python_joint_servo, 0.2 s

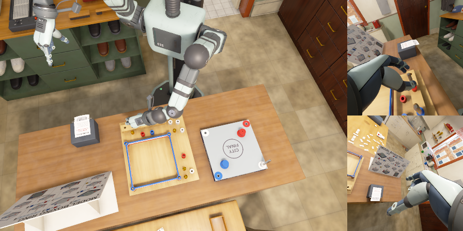R joints 157 -1 18 35 75 -74 -64, 519 -218 534, 0 0 -100, 100 0 0, 61, tips 13 -11 103, 13 89 104, 5 36 63, -8 34 55. L joints 130 -1 5 92 -43 -15 -6, 510 -14 137, -34 -40 -85, -75 66 -1, 34, tips 12 -16 104, 20 -63 106, 6 -63 105, -8 -34 55. Torso joints 755. Base. Camera 829 333 1137, -37 -16 -92, -38 92 -1
right.servo_j([2.733, -0.010, 0.314, 0.612, 1.301, -1.293, -1.125])
right.gripper.move(0.061)
right.move_thumb(0.013, -0.011, 0.103)
right.move_index(0.013, 0.089, 0.104)
right.move_middle(0.005, 0.036, 0.063)
right.move_ring(-0.008, 0.034, 0.055)
left.servo_j([2.269, -0.023, 0.090, 1.605, -0.759, -0.256, -0.104])
left.gripper.move(0.034)
left.move_thumb(0.012, -0.016, 0.104)
left.move_index(0.020, -0.063, 0.106)
left.move_middle(0.006, -0.063, 0.105)
left.move_ring(-0.008, -0.034, 0.055)
torso.move(0.755)
base.move(0.000, 0.000, 0.000)

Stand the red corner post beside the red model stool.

right.move_thumb(0.013, -0.010, 0.103)
right.move_middle(0.005, 0.037, 0.063)
right.move_ring(-0.008, 0.033, 0.056)
left.servo_j([2.172, -0.032, 0.082, 1.583, -0.752, -0.200, -0.157])
left.move_middle(0.006, -0.062, 0.105)
